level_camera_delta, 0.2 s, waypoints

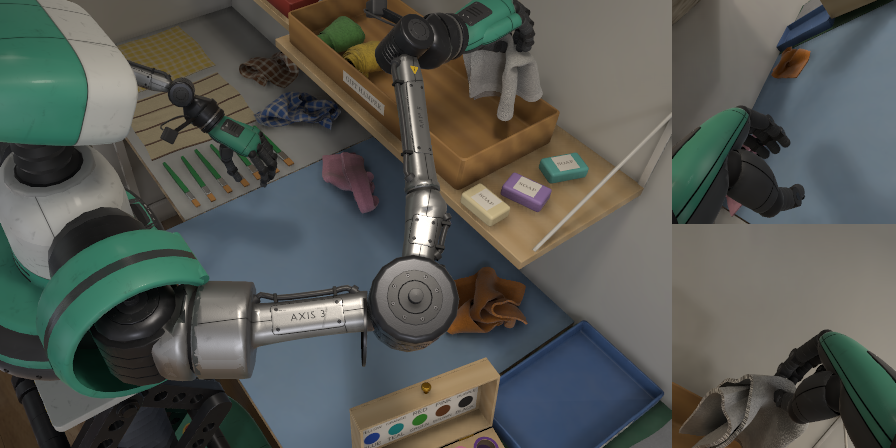R 253 528 836, 56 74 38, 61 -67 42, 2, tips 12 40 123, 21 57 125, 4 59 125, -13 52 122, -28 54 109. L -168 941 964, 16 99 -6, -93 17 32, 46, tips 15 -16 124, 21 -77 125, 3 -78 125, -12 -78 122, -28 -80 110. Base. Camera 1092, 1 75 67, 100 -1 0

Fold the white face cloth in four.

R486471491495500508498t505514495i499490496m501495498r500500499l500500500 L500500500500500500499t500500500i500500500m500500500r500500500l500500500
